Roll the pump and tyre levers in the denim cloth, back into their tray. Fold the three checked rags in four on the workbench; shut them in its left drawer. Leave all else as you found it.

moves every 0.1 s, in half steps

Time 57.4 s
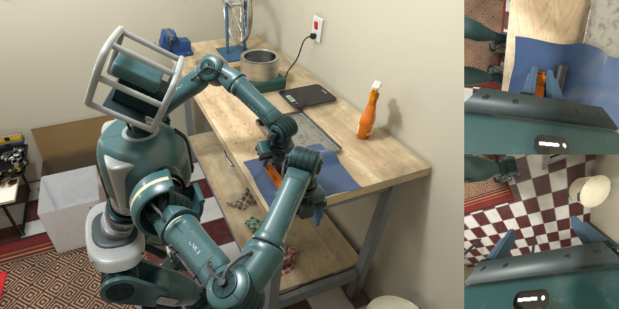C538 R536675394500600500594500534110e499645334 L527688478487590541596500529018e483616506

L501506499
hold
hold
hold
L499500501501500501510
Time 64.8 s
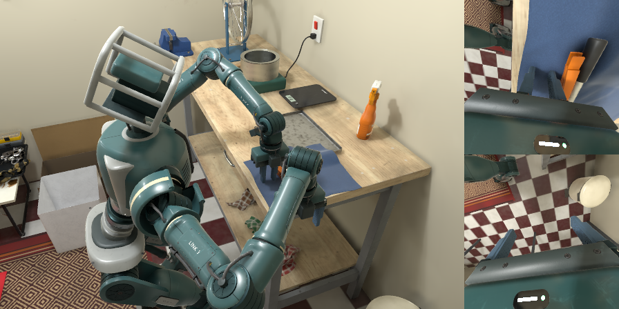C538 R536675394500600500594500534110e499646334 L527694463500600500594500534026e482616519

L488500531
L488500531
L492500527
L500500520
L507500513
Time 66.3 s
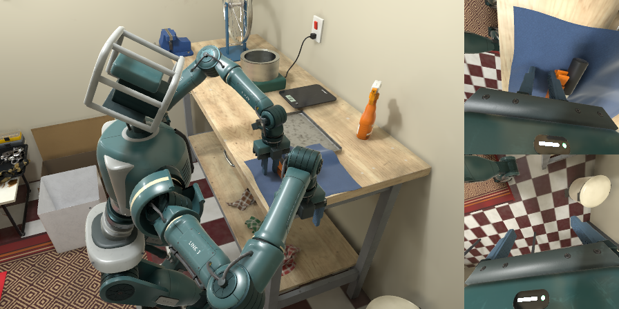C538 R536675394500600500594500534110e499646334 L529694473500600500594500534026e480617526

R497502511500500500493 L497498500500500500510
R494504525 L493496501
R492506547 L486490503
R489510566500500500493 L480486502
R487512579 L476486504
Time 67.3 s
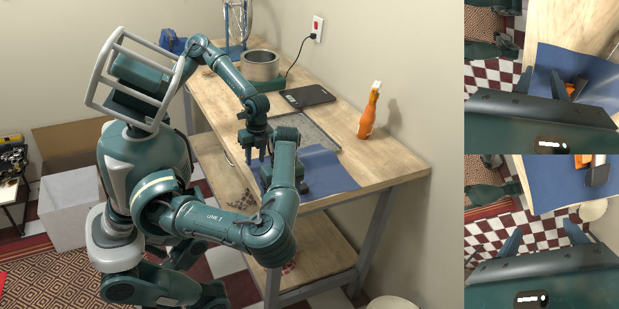C538 R530683428500600499594501535078e515632353 L515687480500600500594500534036e471610534

R491526539 L467490540500500500500
R495516524501500499493 L480494525
R498508510 L491498511
R500504500501500501493
R500500500
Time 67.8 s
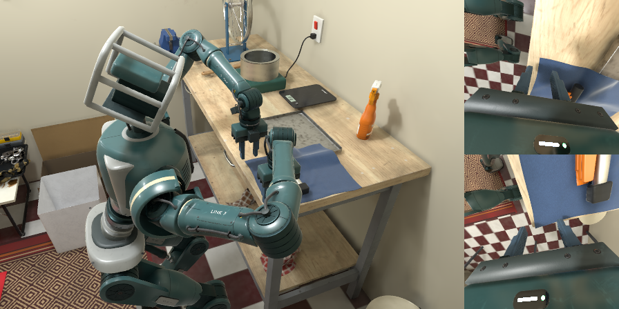C538 R529686432499600500594501535061e518631358 L512686485500600500594500534036e466609541

R500500500500500500493
hold
R500500500500500500493
hold
R500500500500500500493
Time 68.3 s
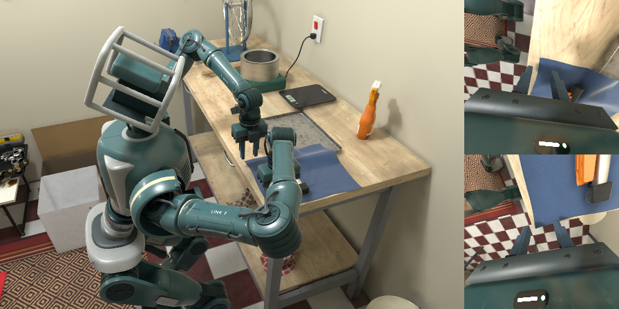C538 R529686432499600500594501535042e518631358 L512686485500600500594500534036e466609541

hold
R500500500500500500496
hold
R501502501 L501504501
R503508503 L504508502
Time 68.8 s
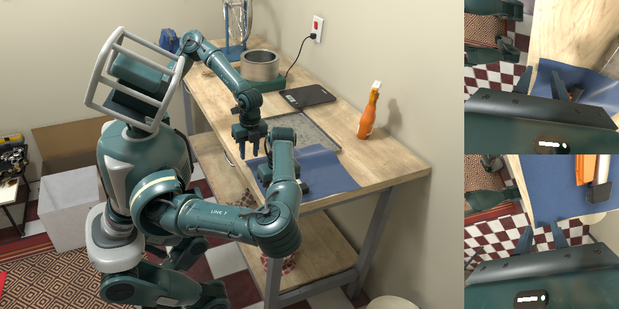C538 R529687432500600500594501535036e518631358 L512687485500600500594500534036e466609541

R504514504 L507512502
R504516507 L508516503
R505520509500500497500 L510520504
R504522507 L511520503
R503520506 L510518502
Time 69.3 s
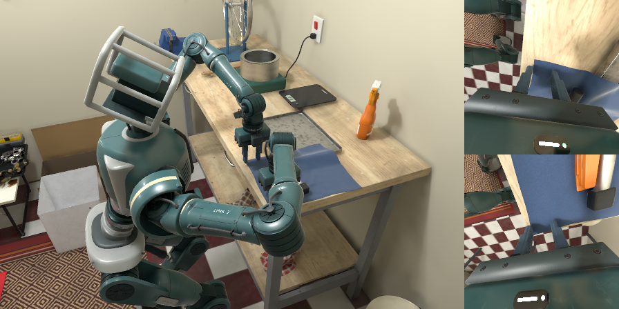C538 R530692434501600500594500535036e520633360 L514691486500600500594500534036e468611540

R504516504 L506516503
R503514503 L503512503
R501510501 L501510501
R500508500 L500508500
R500506500 L499506499
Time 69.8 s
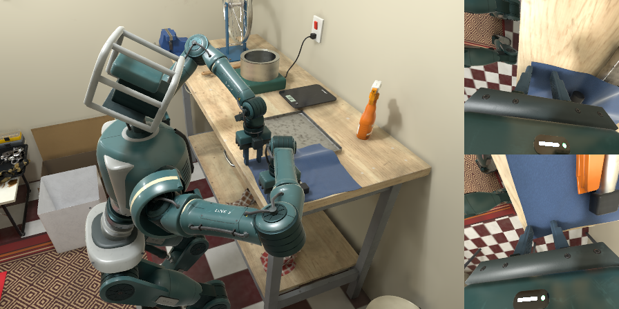C538 R531695435501600500594499535036e521634361 L515694487500600500594500534036e470613541

R500504500 L499506499
R500506500
L500508500
hold
hold
R500506500500500500495 L499508499499500501495
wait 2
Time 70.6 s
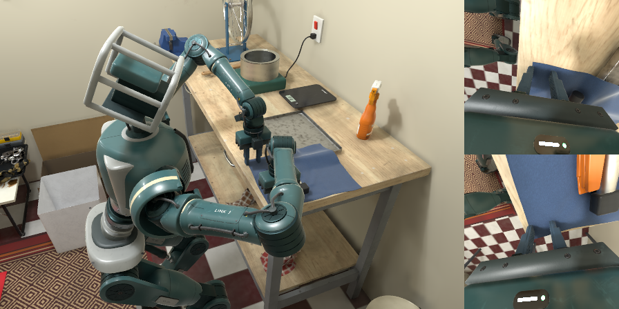C538 R531695435501600500594499535031e521634361 L515694487501600500594500534032e470613541

R500506500500502500495 L500508500501500501495
hold
R503504500500500500495 L500508500499500501495
hold
R503506500500500500495 L499508501500498500495
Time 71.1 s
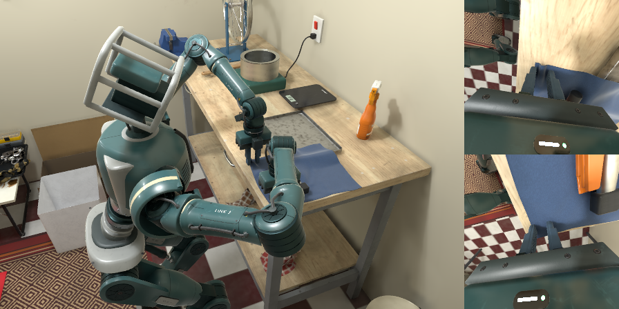C538 R531695435500600500594500534021e521634361 L515694486500600500594500534022e470613541

hold
R501504499500500500495 L499508501500500503495
hold
R501506501500500500497 L499508501501500501496
hold
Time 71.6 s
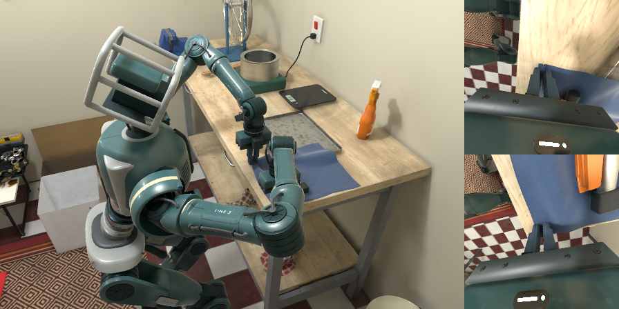C538 R531695435500600500594500534008e521634361 L515694486500600500594500535009e470613540

R501504499500500500497 L499508501500500500497
L499508501499500501500
hold
hold
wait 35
R503500500
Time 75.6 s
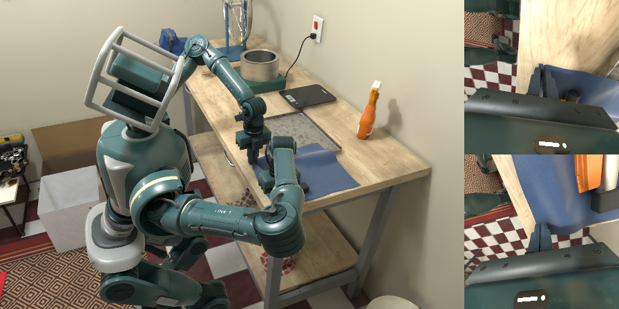C538 R530695435500600500594500534000e521634360 L515694486501600500594500535007e470613541

R503496500
R500488500e496488501
R499482501
R500484500
R501490499
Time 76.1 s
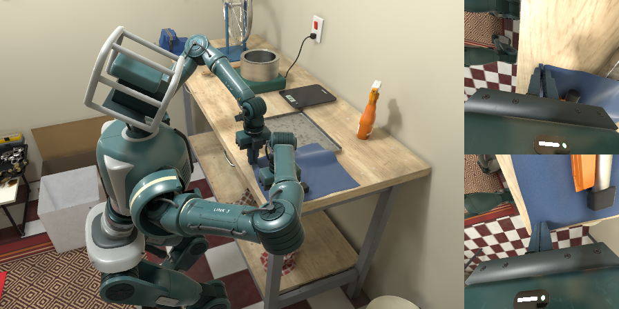C538 R531692435500600500594500534000e520632360 L515694486500600500594500535007e470613541

hold
R501498501
hold
hold
R501502501500500500540
R503502503500500500540
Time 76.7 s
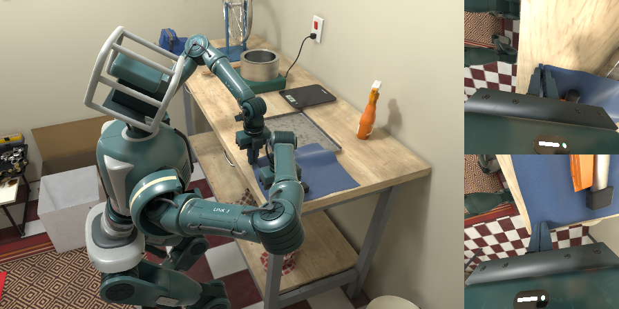C538 R531691435500600500594500534000e520632361 L515694486500600500594500535007e470613541

R506502503500500500538
R507500504
R507500504
R507502504500498500500
R507502504
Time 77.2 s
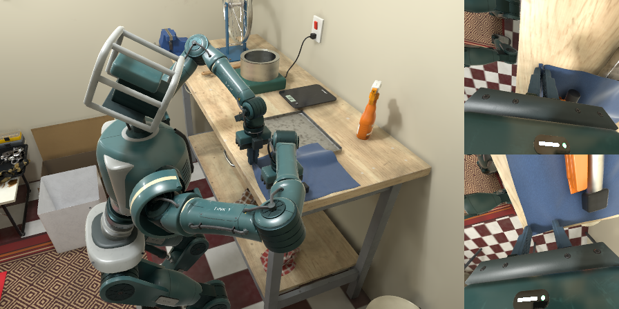C538 R532691436500600500594500535042e521632362 L515694486501600500594500535007e470613541

hold
hold
hold
R503502500
R503504500
R500508500
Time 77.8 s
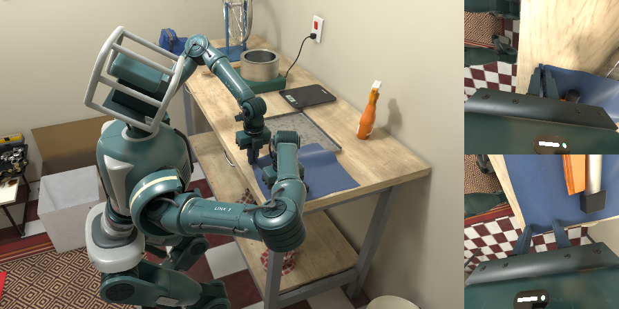C538 R533692436500600500594500535042e521632362 L515694486500600500594500535007e470613541

R499510499
R500512500
R500514500500502503500
R500512500
R500510500
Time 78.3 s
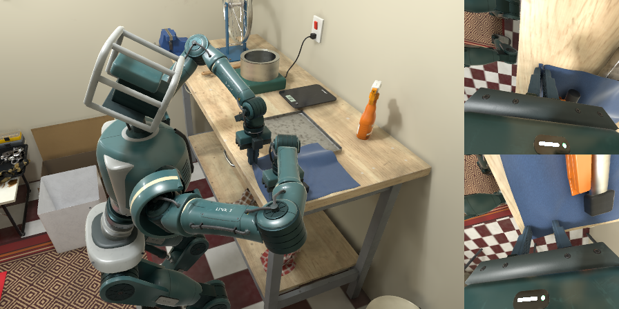C538 R533695436499600500594501534042e522634362 L515694486500600500594500535007e470613541

R500508500
R500508500
hold
hold
R500508500499500501493
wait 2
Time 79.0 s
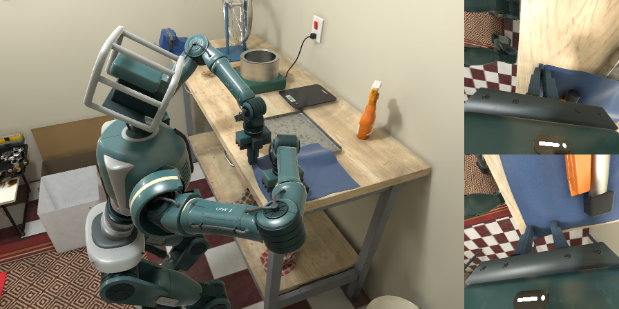C538 R533695436500600500594500534035e522634362 L515694486501600500594500535007e470613541

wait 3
R499508499501500501494
hold
R500508500499500501500
hold
hold
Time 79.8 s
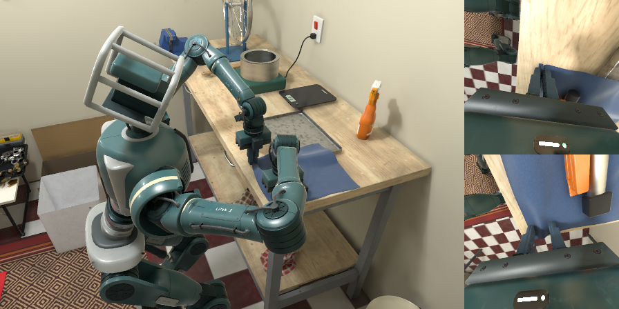C538 R533695436500600500594500534029e522634362 L515694486501600500594500535007e470613541

hold
R500508500500498500495
hold
R500508497500500503495
hold
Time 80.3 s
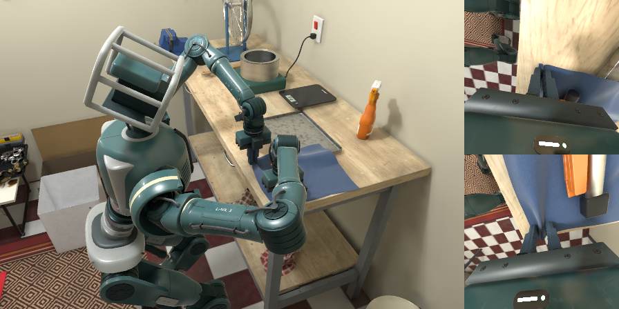C538 R533695436499600500594501535020e522634362 L515694486501600500594500535007e470613541

R501508499499500501495
hold
R499508499500500500495
hold
R499508499499500501497
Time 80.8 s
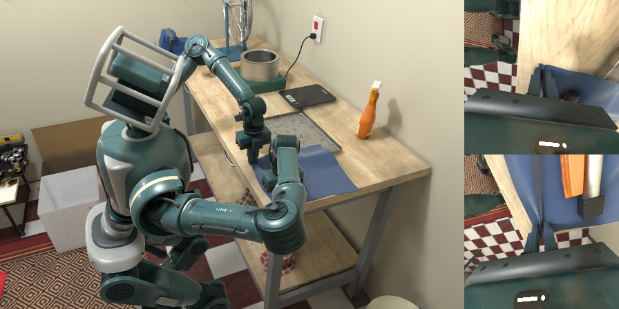C538 R533695436500600500594500534010e522634362 L515694486501600500594500535007e470613541

hold
R501508499499500501497
hold
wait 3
R499508499500500500505
hold
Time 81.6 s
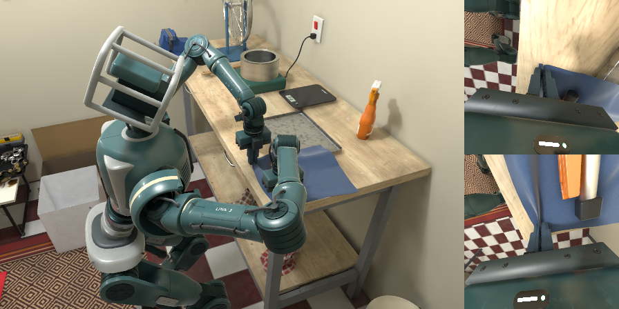C538 R533695436499600500594501534002e522634362 L515694486501600500594500535007e470613541

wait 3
R499506499 L497506500
R499504499 L497504500
R497500497 L496500498
R493496496500500500500 L492496497
R486494494 L485496495e493488496
R482494493 L480496494
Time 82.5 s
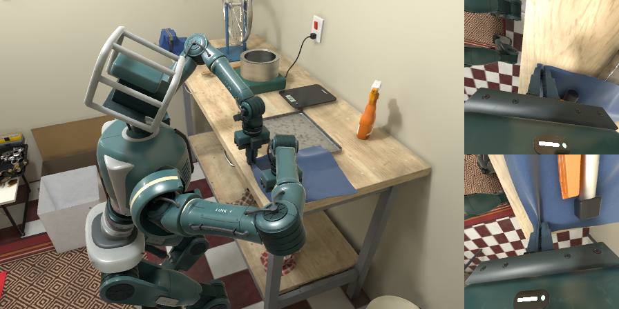C538 R531694435500600500594500534003e521634361 L513694486500600500594500535007e469611540

R482494493 L482494493
R485492495 L486492494
R493484498498500504500 L493484498498500504500
R501478501498500507500 L501478501498500507500
R508478503498500507500 L508478503498500507500
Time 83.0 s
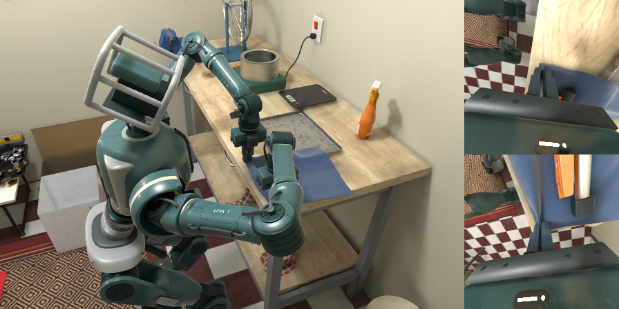C538 R528691434497600500594503534003e520633360 L511690485498600499594503535007e467610541

R513482505497500506500 L513480505497500506500
R514484506496500507500e504488518 L515484507497500508500
R515486507496500510500e507490521 L517488506496500510500
R520490506497500511500e508494520 L518490505496500510500
R521492508497500511500 L520492506497500511500
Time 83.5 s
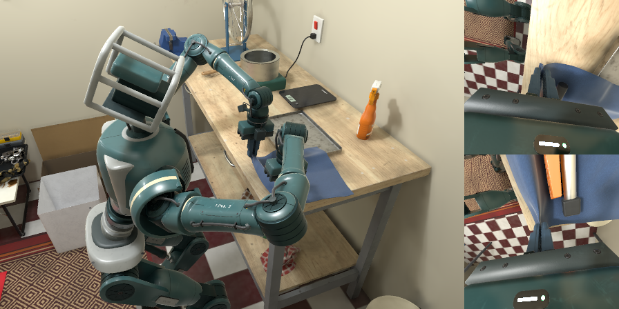C538 R533686436489599496593512534003e522630365 L515685486490599496593511535007e470613541

R521494508495500513500 L520494509495500513500
R521494508495500513500 L520494509495500513500
R518496507495500513500 L518498507497500511500
R517498506495500513500 L520500506495500513500
R517504506495498513500 L518502507494500514500
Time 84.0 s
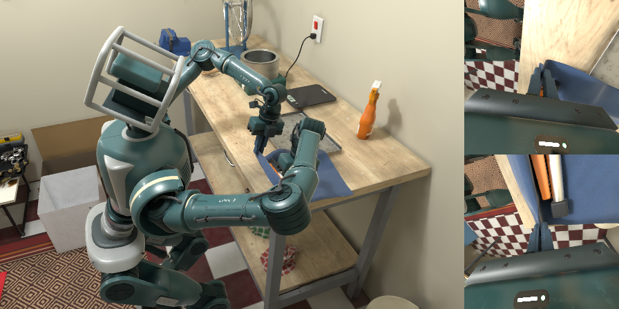C538 R538685438478597493591523533003e525631372 L520684488479597492591522534007e475618540

R517506506495498513500 L517506506495500513500
R514506506495500513500 L515506505495500513500
R515506505495500513500 L515506507495500513500
R515506505495500513500 L514506506495500513500
R513506505496500510500 L513506505496500510500
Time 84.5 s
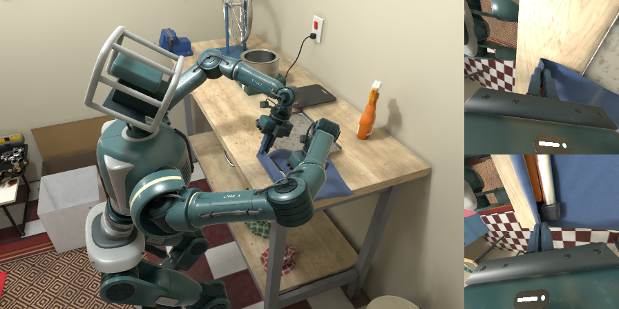C538 R542686439466593488587536533003e529633379 L524685490467593487588536532007e481625537

R508504503496500507500 L508504503498500507500
R504502502 L506502503498500504500
R503500500499500501500
hold
hold
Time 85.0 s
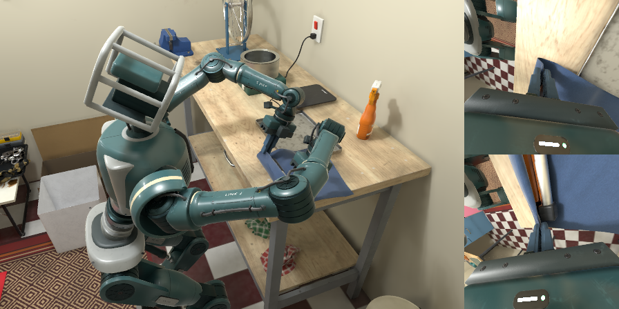C538 R544687440462591486586541531003e530634381 L526686491462591485586541532007e482627536

L500500500
hold
L500500500501500501517
L503500500
L504500502
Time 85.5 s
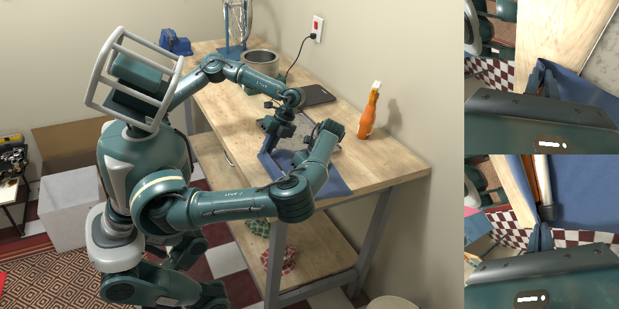C538 R544687440462591486586541531003e530634381 L526686491461591486585541532013e483627536

L506498503
L508498503
L507498502
L504500502
hold
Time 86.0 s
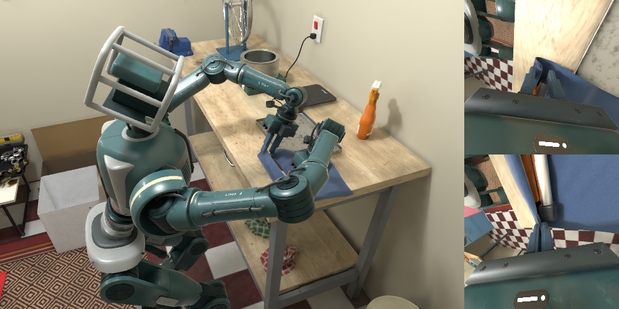C538 R544687440462591486586541531003e530634381 L528686491461591486585541532024e483628535

L500500500
hold
hold
L503496500502500496500
L506490503503500492500
L510482504505500487500e487476498
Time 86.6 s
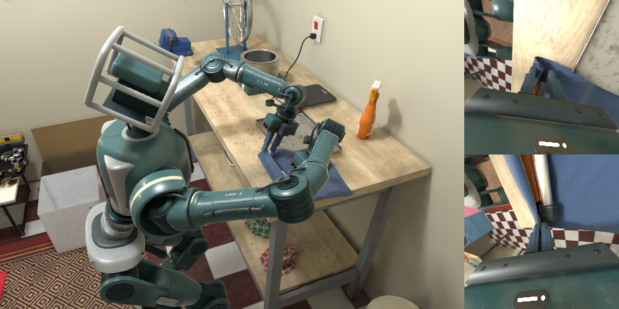C538 R544687440462591486586541531003e530634381 L529684492465593487587537533024e483626535

L513478505506500483500
L513476505507502482500
L513476505505502482500
L510482504503500486500
L506488503503500492500
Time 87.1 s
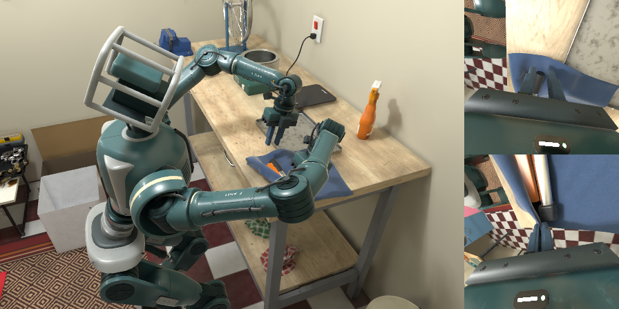C538 R544687440462591486586541531003e530634381 L532678493480598492592522533024e478620535

L503494500502500496500
hold
hold
hold
hold
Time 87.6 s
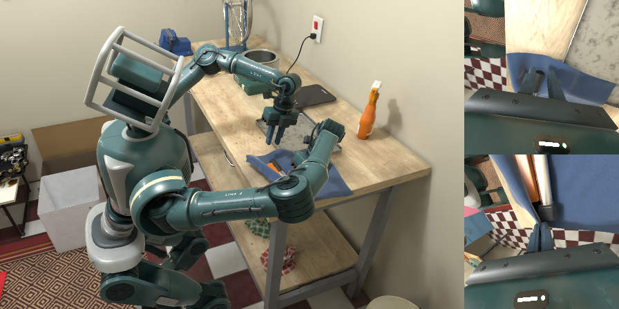C538 R544687440462591486586541531003e530634381 L532678493481598492592520533024e478619535

hold
hold
hold
hold
hold
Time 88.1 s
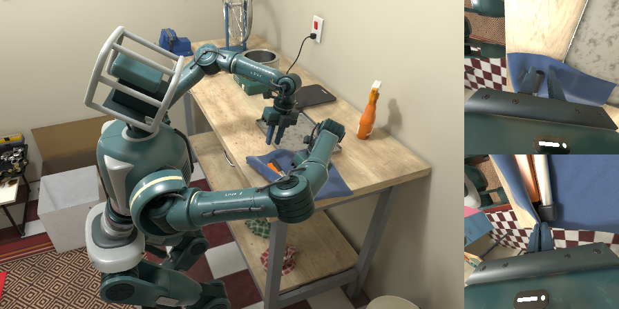C538 R544687440462591486586541531003e530634381 L532678493481598492592521533024e478619535

hold
hold
hold
hold
hold
hold
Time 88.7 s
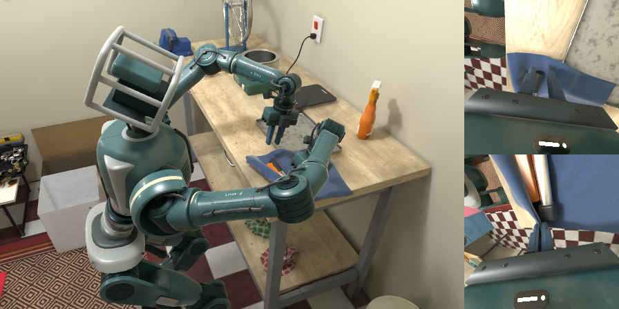C538 R544687440462591486586541531003e530634381 L532678493481598492592521533024e478619535

hold
hold
hold
hold
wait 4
R503500503 B498500500
